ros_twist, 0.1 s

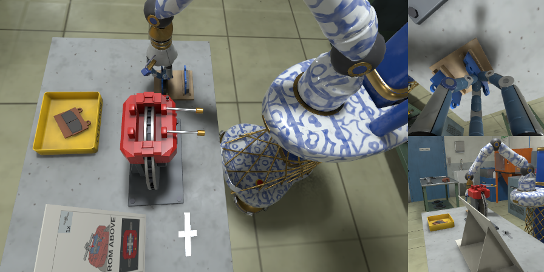R 484 -236 64, 0 0 -100, 31 -95 0, 0, tips 0 -5 145, 11 6 146, -4 4 146. Base. Camera 570 286 754, -21 -36 -91, -95 28 11

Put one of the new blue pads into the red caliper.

twist: {linear: {x: 0.000, y: -0.005, z: 0.095}, angular: {x: 0.00, y: 0.00, z: 0.00}}
gripper: {position: 0.033}
thumb: {thumb_x: 0.000, thumb_y: 0.000, thumb_z: 0.000}
index: {index_x: 0.000, index_y: 0.000, index_z: 0.000}
middle: {middle_x: 0.000, middle_y: 0.000, middle_z: 0.000}
cmd_vel: {linear: {x: 0.000, y: 0.000}, angular: {z: 0.00}}
